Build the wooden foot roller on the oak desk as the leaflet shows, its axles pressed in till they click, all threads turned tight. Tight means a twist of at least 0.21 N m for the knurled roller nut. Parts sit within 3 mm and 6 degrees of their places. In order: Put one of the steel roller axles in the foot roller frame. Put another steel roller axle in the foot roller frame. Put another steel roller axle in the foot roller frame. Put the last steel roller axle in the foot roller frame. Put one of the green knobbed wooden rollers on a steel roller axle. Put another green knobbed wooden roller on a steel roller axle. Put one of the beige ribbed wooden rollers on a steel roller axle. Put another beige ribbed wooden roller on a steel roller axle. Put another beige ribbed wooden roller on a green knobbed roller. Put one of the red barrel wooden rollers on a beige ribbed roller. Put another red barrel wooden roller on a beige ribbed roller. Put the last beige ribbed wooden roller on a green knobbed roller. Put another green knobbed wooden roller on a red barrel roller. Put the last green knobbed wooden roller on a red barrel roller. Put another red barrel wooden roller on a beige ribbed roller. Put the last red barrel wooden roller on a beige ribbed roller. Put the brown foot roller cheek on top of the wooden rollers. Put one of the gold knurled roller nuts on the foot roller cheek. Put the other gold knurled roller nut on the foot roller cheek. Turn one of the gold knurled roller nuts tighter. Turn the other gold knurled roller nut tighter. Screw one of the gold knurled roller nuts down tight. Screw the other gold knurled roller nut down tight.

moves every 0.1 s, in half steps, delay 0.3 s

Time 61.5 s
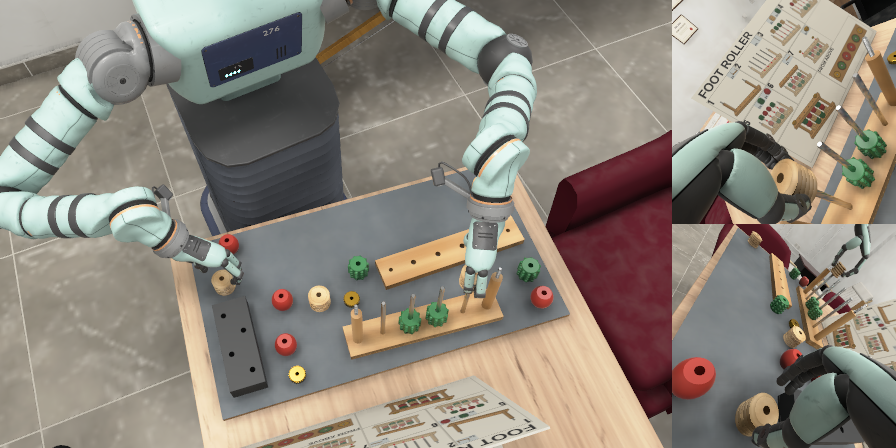C560 R435755378500600500596500473046t512510605i518569606m503569606e343727401 L540731361501600498511502599030t512483604i518440605m503439605e561709453

R500506502t501504499i500499499m500499499 L500548504t500501500i500499500m500499500
Rt501510497i499497498m500498497 L500522504i500498500m500498500
Rt501514496i499494498m500496497 L500504502t500501500i500498500m500498500
Rt500511498i499495499m500496499 Lt500502500i500498500m500498500
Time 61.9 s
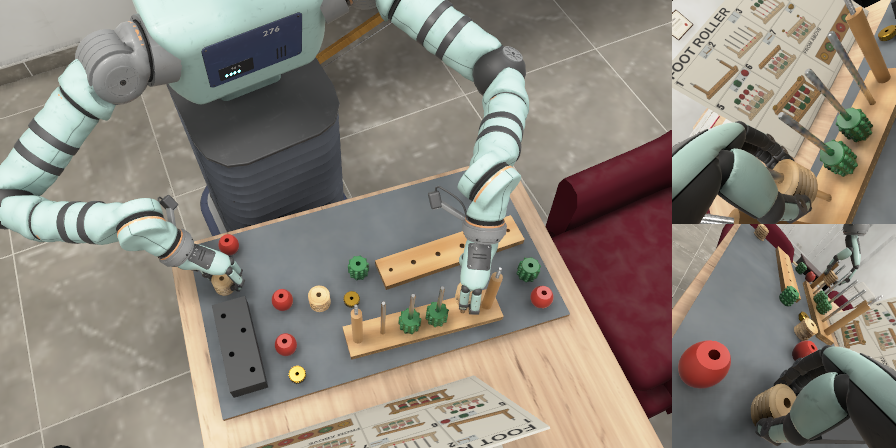C560 R435762378500600500596500473031t513517605i518561606m503561607e343732404 L541747361501600498511502599031t512484604i518440605m503439606e560718455

Rt500507499i500496500 Lt500505500i500494500m500494500
hold
Rm501496499
Rt499507498
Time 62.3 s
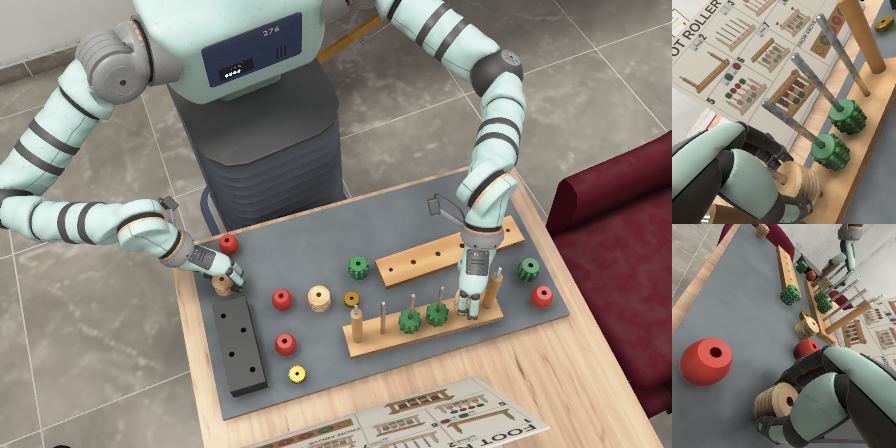C560 R435763378500600500596500473030t513519604i518561605m503562605e344732404 L541750361501600498511502599036t512485604i518437605m503437606e560720456

Lt501501500
hold
hold
L500496504
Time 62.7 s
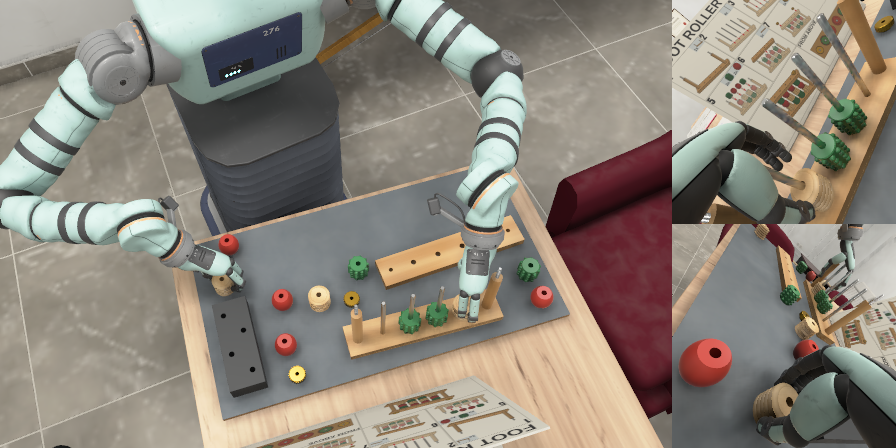C560 R435763378500600500596500473031t513518604i518561605m503562605e344732404 L541750361501600498511502599045t512489604i518432605m503431606e560720456

hold
R506486499500502500500 L500484504
R516468496500508500500 L501464506500502500500
R535448490500516500500 L503438510500504500500
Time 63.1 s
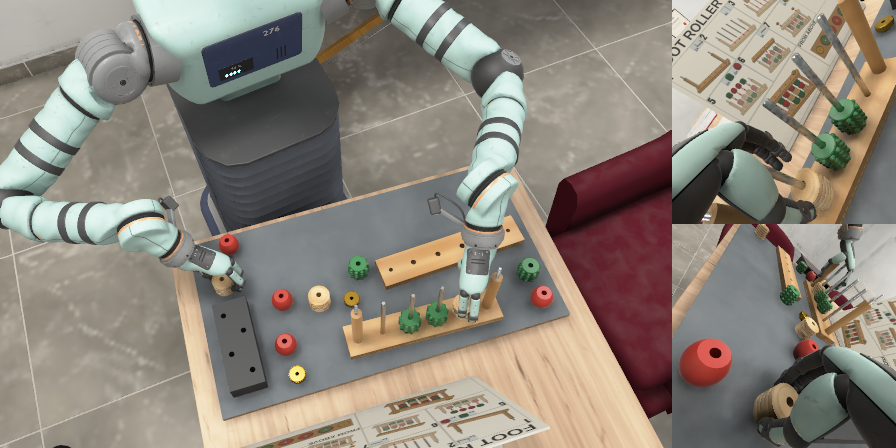C560 R435763378500600500596500473031t512518604i518561605m504562605e344732404 L541750361501600498511502599045t513490604i518432605m503431606e560720456

R556434482500524500500e562484435 L504416516500504500500
R572434476500530500500e583484427 L504410518500506500500
R581438471498534500500e595480428 L504416518500506500500
R583442471498536500500t501508499 L507440527500508500500e509478505
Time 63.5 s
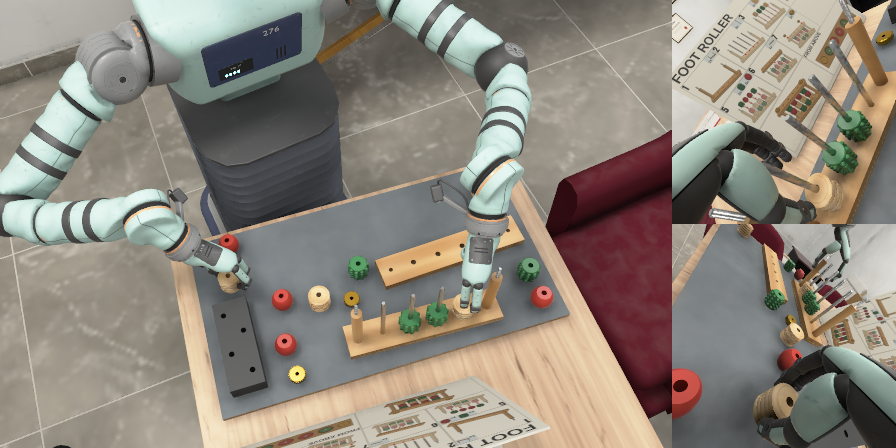C560 R441755376500600500594500465031t512518604i518561605m504562605e347729398 L541740363501600498512502599045t513490604i518432605m503431606e561716456

R583444471500536498500t501510499i499495499 L511476543502516500500
R585444471500536498500t501511498m500495499 L514508559502524500500
R586444473498536500500t501512498i499494499 L520528576500528502500
R586444473498536498500 L523540588500532502500
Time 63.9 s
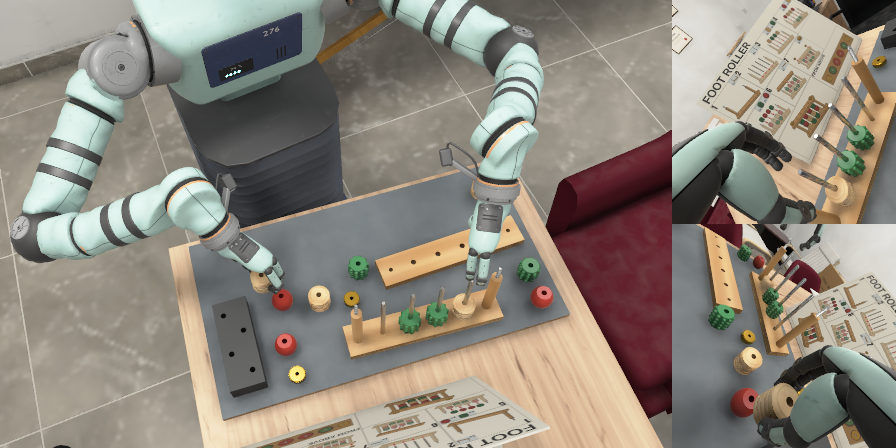C560 R459742369499600500581500442031t512518604i518561605m504562605e368724383 L542725368501600498519502598046t513490604i518432605m503431606e564708457

R586444473500536498500 L522544592502536500500
R583446471500536498500 L521544590502536500500
R583446471498536498500 L521544588502534502500
R579460472498536498500 L521544588504534502500
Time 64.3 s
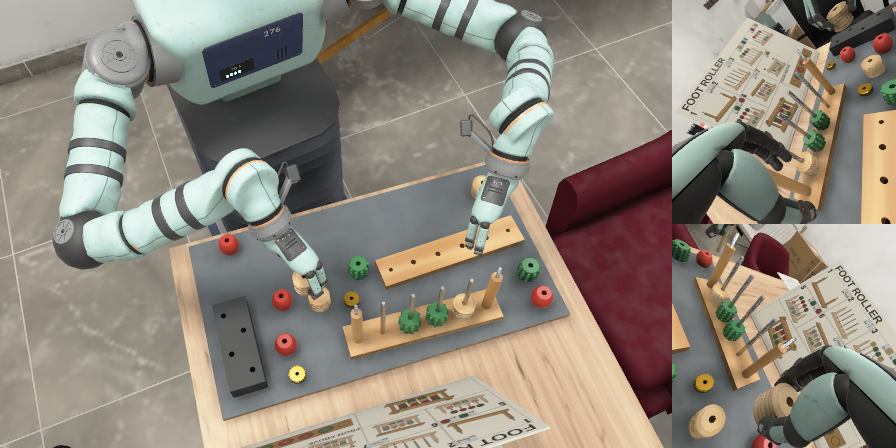C560 R479730363499600500562500421030t512519604i518561605m503562605e391713374 L547733385501600498540502591046t513490604i518432605m503431606e571712471

R576484474500534498500 L521542590504536500500
R562506477500528498500 L521542590502536500500e501520568
R547522483498520498500e561512524 L519544588502534500500
R527524489498512498500 L516538577502530500500
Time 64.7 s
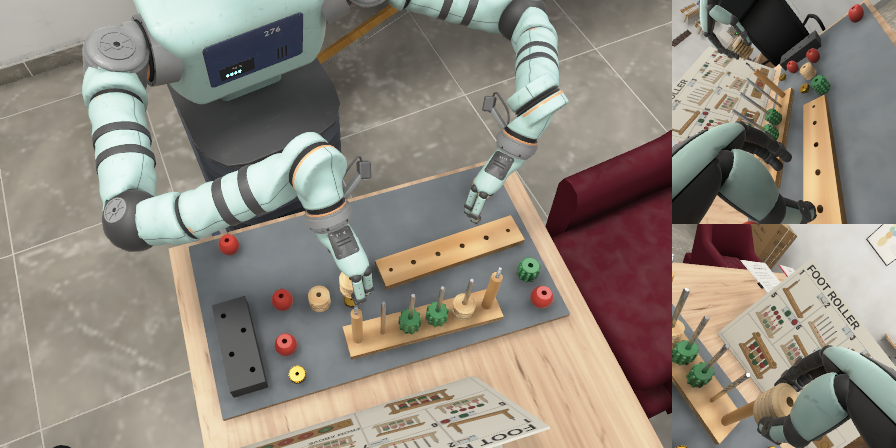C560 R497721356499600500538500407030t512519604i517561605m503562605e415701374 L551742404500600499563501578046t513490604i518432605m503431606e575717489

L512528559502524500500
Rt501509498i500495499 L506516538502514500500
R496500500t500507499i500496499m500496499 L500506516502506500500
hold
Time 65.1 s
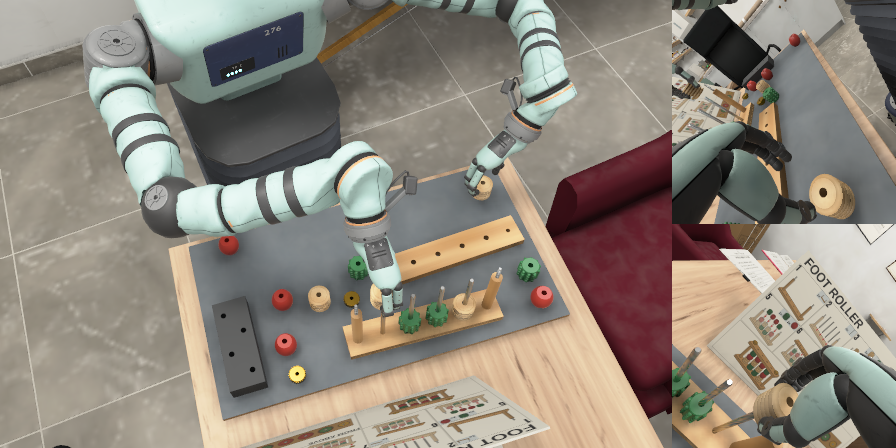C560 R507725353499600499525499403030t512519604i517561605m503562605e428701379 L556751422500600499580501560046t513490604i518432605m503431606e575720505

R498498502500502500500
hold
hold
hold
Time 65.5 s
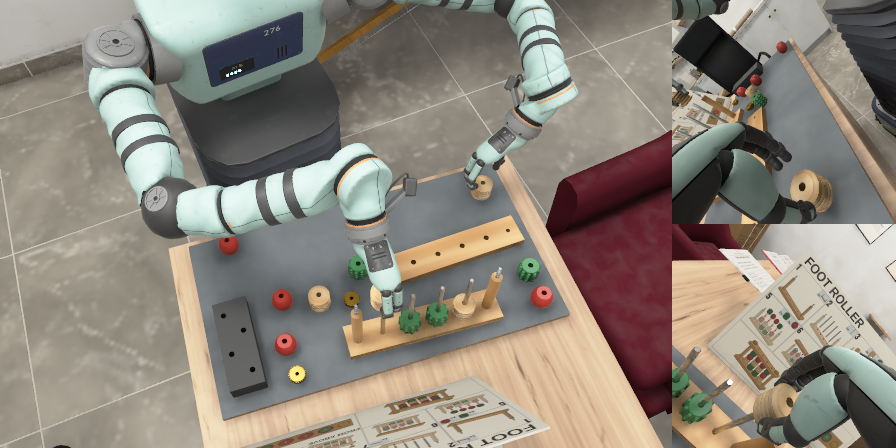C560 R507725353500600499525499403031t512518604i518561605m503562605e428701379 L556753425500600500583500556046t513490604i518432605m503431606e574720508

hold
R494496501 L496496500
hold
hold
hold
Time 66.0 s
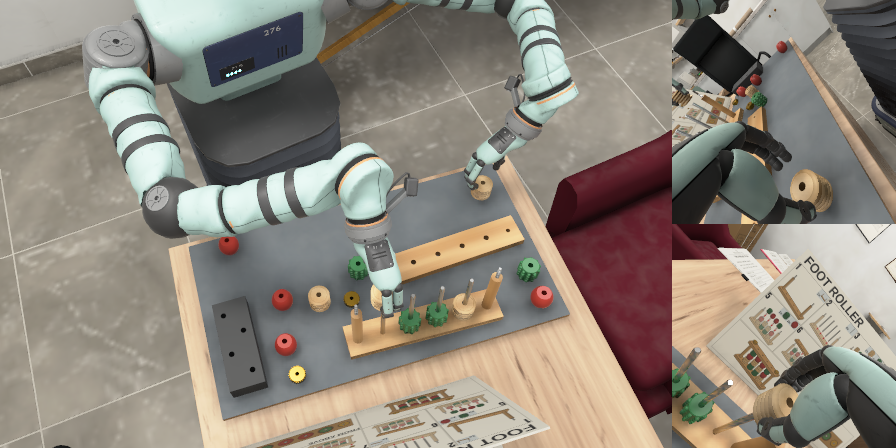C560 R507725353500600499524499403031t512518604i518561605m503562605e428701379 L556753425500600500583500556046t513490604i518432605m503431606e575720508

R500504502
R502510504
R500514504
R498516504
R496510502
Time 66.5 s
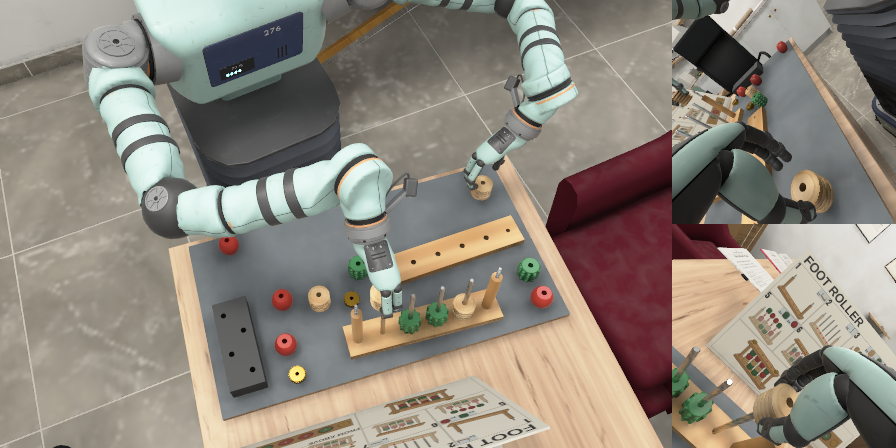C560 R507726353500600499524499403031t512518604i518561605m503562605e428701379 L556753425500600500583500556046t513490604i518432605m503431606e575720508

hold
hold
hold
R496516502 L498518500
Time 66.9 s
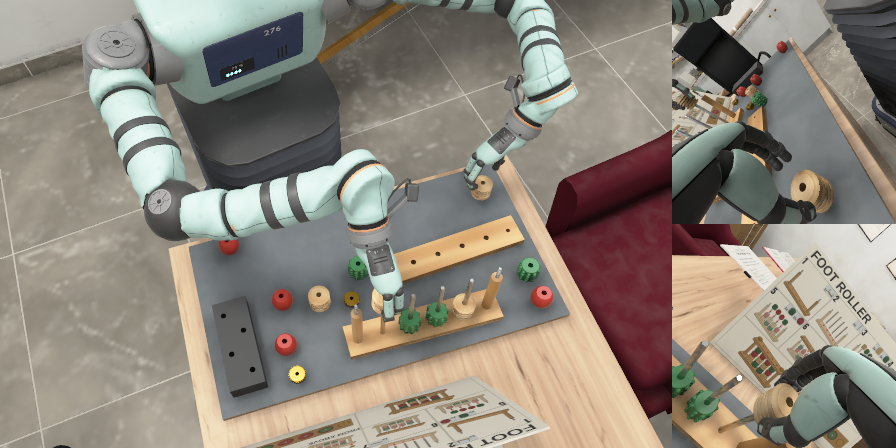C560 R507729353499600499524499403031t512518604i518561605m503562605e428703379 L556753425500600500583500556046t513490604i518432605m503431606e575720508

R496542502 L500538498t500497500i499503500m500503500
R498566500 L498540498t500491500i499508500m500509500
R498578500502500502500t500506499i500497499m501497499 L498532500t500488500i500512500m500513500
R496566502t500502500i500499500m500499500 L498516502t500489500i500511500m500511500
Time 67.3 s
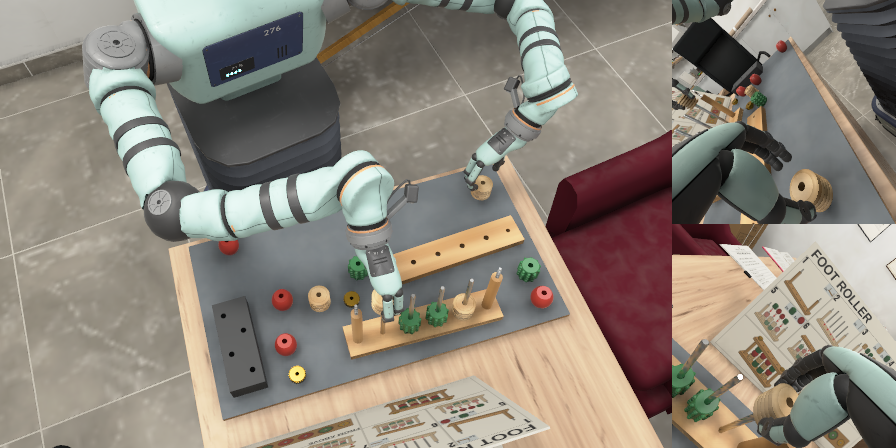C560 R507731353499600499524499403031t512518604i518561605m503562605e428704380 L556755425500600500583500556046t513490604i518432605m503431606e574721508

R496546502t500499500i500501500m500501500 L498504502t500498499i500502499m500500499
R496522502t500499500i500501500m500501500 Lt501492498i499504498m501500498
Rt500498500i500502500m500502500 Lt501487497i499507498m501502498
Rt500498500i500503500m500503500
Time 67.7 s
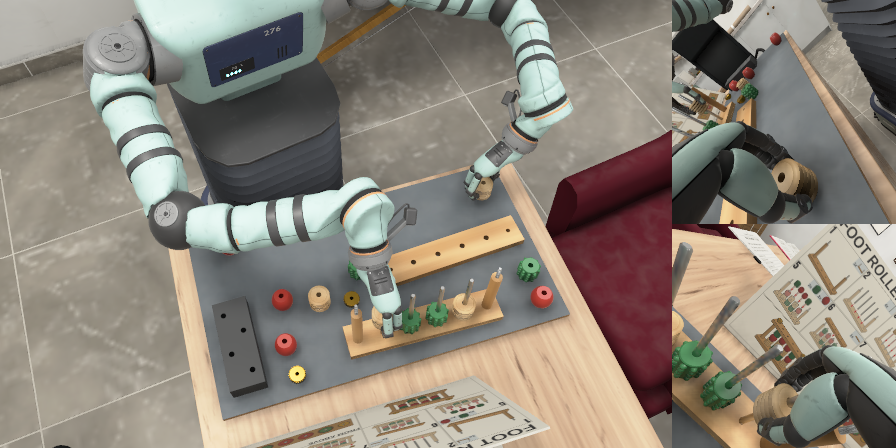C560 R507747353499600500524500403032t512518605i518561605m503563605e427713381 L556762425500600500583500556031t513483605i518439606m503440607e573725508

Rt500494500i500506500m500505500 Lt501487497i500510498m500506498
Lm500506499
R490484499t501496500 L493484495502498500500
R477462496t501498500 L490464483502494500500
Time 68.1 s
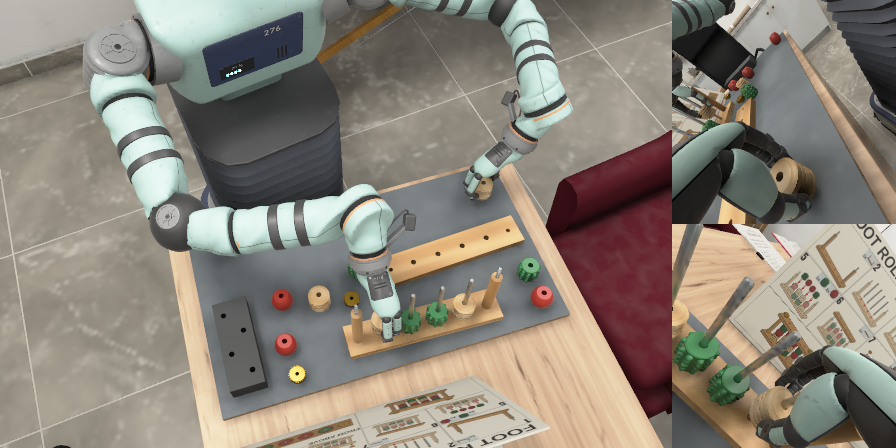C560 R507750353499600500524500403036t512516605i518563605m503565606e427714381 L556763425500600500583500556031t513482604i518439605m503439605e573725508

R461440494500502498500 L480450460500484498500
R445422492500506498500 L467442433498474498500
R439428492500506500500 L461442420498468500500
R439450498500506500500 L459444414500468500500
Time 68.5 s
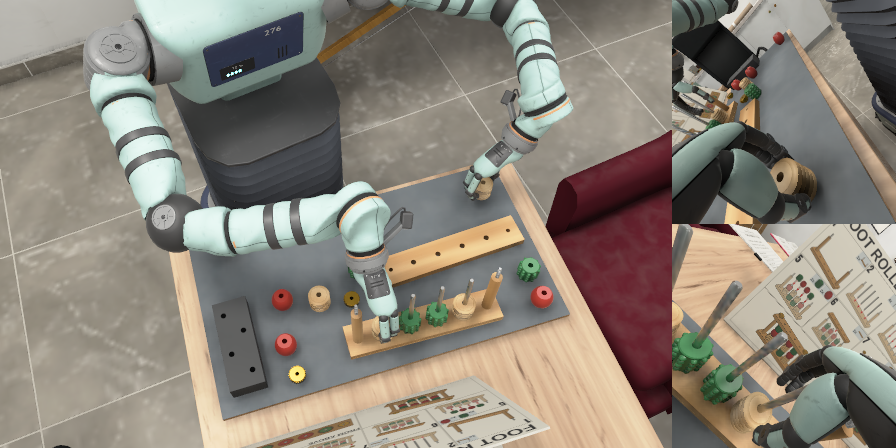C560 R505746353499600500524500403045t512511605i518568605m503569606e425713380 L556759423500600501581500558030t513482604i518440605m503439605e573723506

R434486505500506500500 L461444414500468500500
R423526512500508502500 L461442414498466500500
R418548525502510502500 L459442414498466500500e481484412
R417556537502510500500 L457442414498466500500e474482408
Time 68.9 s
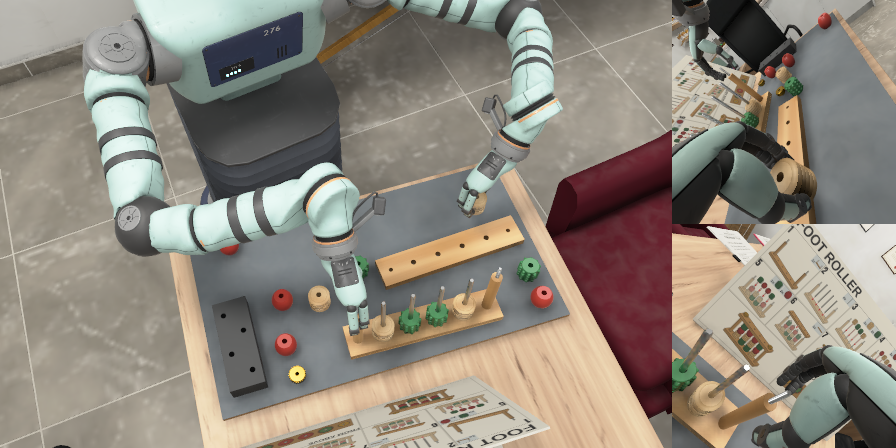C560 R493733351500600499520499402046t513510605i518568605m503569606e415707375 L548748406501600501567499575030t513482604i518440605m503439605e574720491

R422556546500510500500 L459442414498466498500
R430556558502508500500 L459442414498466498500t502487497i499509498
R442548558502508500500 L461442416498466498500
R459536551 L461444416498468498500
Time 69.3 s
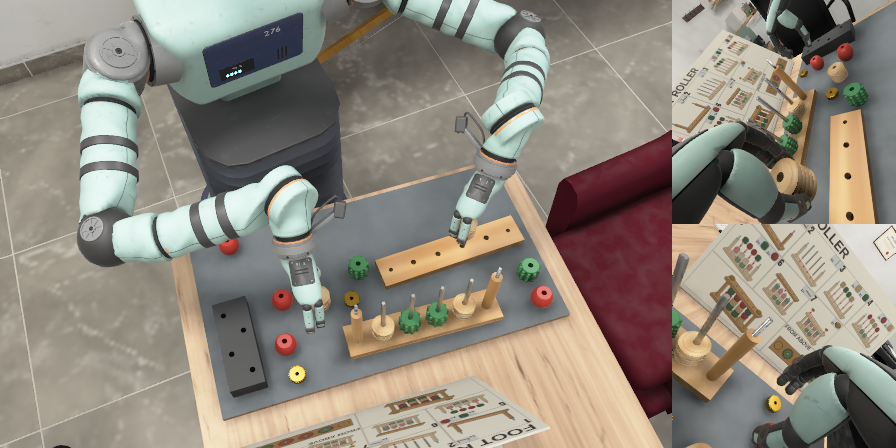C560 R476742355500600499514499401046t513510605i518568605m503569606e399712374 L540736386500600501545499589030t513482604i518440605m503439605e571715472

R475522533502504502500 L466452427498472500500
L474464444498478500500
R498498504 L485476467498486498500
hold
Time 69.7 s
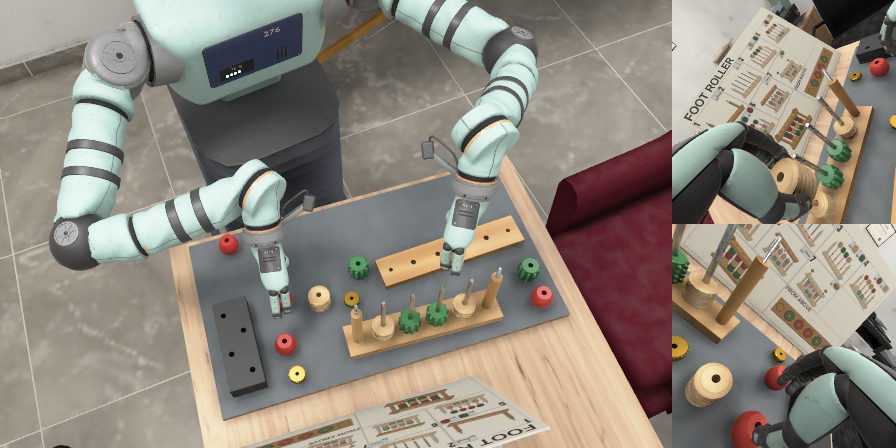C560 R464752367501600499509499400046t513510605i518568605m503569606e388716375 L532724367501600501521499598030t514482604i518440605m503440605e562705453

hold
L500498504498500500500
hold
hold
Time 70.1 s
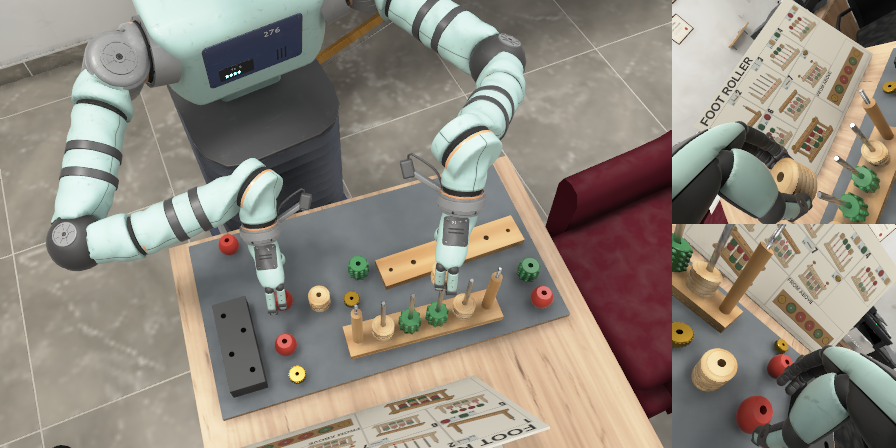C560 R462753368501600500508500400046t513510605i518568605m503569606e387716375 L529719358501600501510499599030t514482604i518440605m503440605e556701445

R502498504
L498496502
hold
hold
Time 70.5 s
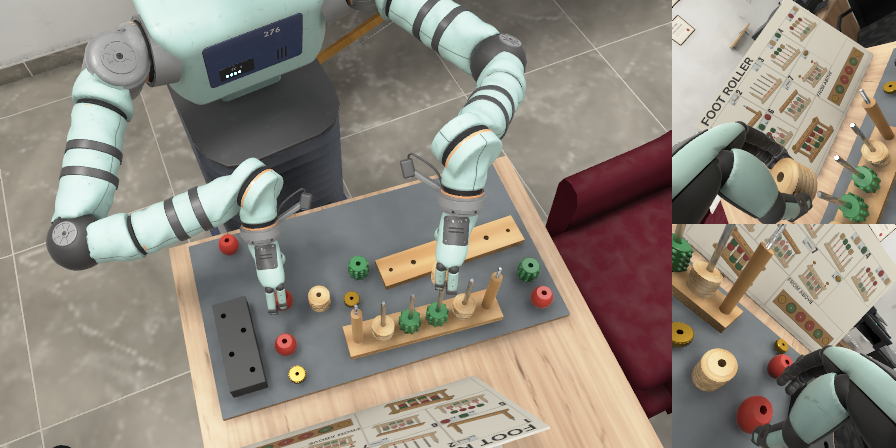C560 R462753368500600500508500400046t513510605i518568605m503569606e387716375 L529719358501600500510500599030t514482604i518440605m503440605e556701446

L502514504
L503532506498500502500
L503532506
R500496502 L500526504
